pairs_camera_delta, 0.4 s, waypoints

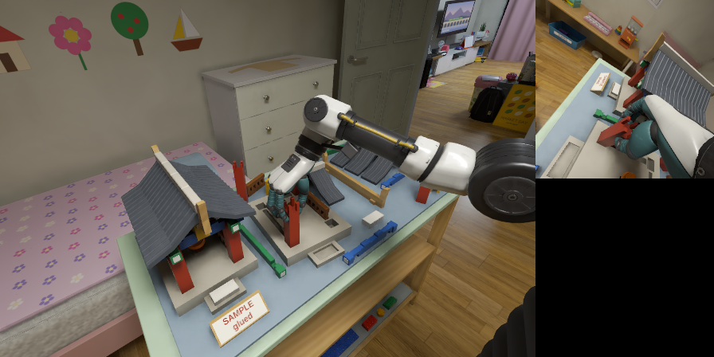R 53 79 610, 8 85 52, -89 29 -34, 22, tips 15 27 124, 23 63 126, 6 64 125, -10 43 56, -22 42 51. Base. Camera 545, -7 -83 -55

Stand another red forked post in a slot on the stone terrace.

position x=+1 y=+0 z=+0 rotation rx=-0.2 ry=+0.1 rz=-0.3 grip=+2 thumb thumb_x=+0 thumb_y=-2 thumb_z=+0 index index_x=+0 index_y=+2 index_z=+0 middle middle_x=+0 middle_y=+2 middle_z=+0 ring ring_x=+0 ring_y=+0 ring_z=+0 little little_x=+1 little_y=+0 little_z=+0 | base forward=+0 left=+0 turn_left=+0.0
